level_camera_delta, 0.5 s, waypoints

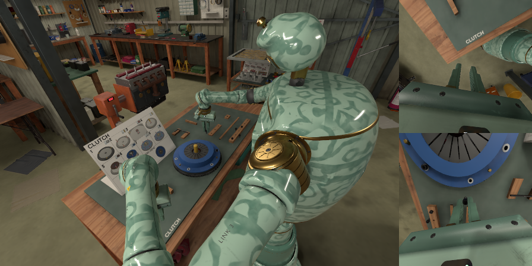R -5 635 893, 1 100 0, -95 1 32, 11. L -172 541 307, 0 100 0, 97 0 22, 21. Base. Camera 750, -4 59 80, 100 7 0

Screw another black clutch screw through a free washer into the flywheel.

R471525478501496501489 L500500500500500500500 B500500500
